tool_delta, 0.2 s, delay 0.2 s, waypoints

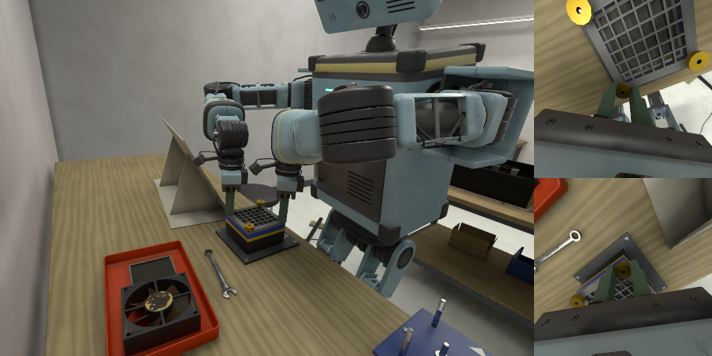R -78 343 679, 0 100 0, -18 0 98, 24. L 70 340 654, 1 100 0, 5 0 100, 22. Base. Camera 432, 3 34 94, 100 -8 0

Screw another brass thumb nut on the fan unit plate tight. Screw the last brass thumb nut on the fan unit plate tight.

R500499499500500546491 L501499499500500543492 B500500500
